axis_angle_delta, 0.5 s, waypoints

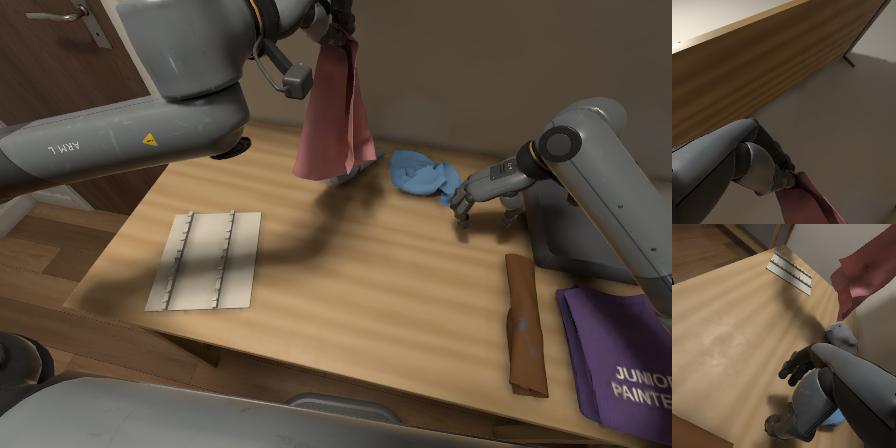R 502 -225 101, -3 -26 -97, 14 96 -26, 53, tips 17 12 124, 27 81 125, 6 81 125, -16 81 121. L 549 63 403, 64 -31 -70, -64 29 -71, 0, tips 15 -37 125, 24 -51 125, 6 -52 125, -13 -48 121. Base. Head 8 55. Camera 122 10 581, 57 8 -82, 14 -99 0

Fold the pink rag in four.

right position: 0.0 1.1 1.0; rotation: 0.58 0.22 -0.78 13.4; gripper: 4.2; thumb: 0.0 0.5 0.0; index: 0.0 -0.5 0.0; middle: 0.0 -0.5 0.0; ring: 0.0 -0.6 0.0
left position: 0.0 0.0 0.0; rotation: 0.90 -0.07 0.43 0.1; thumb: 0.3 -1.9 -0.6; index: -0.1 1.0 -0.4; middle: 0.0 0.5 -0.2; ring: 0.0 0.0 0.0
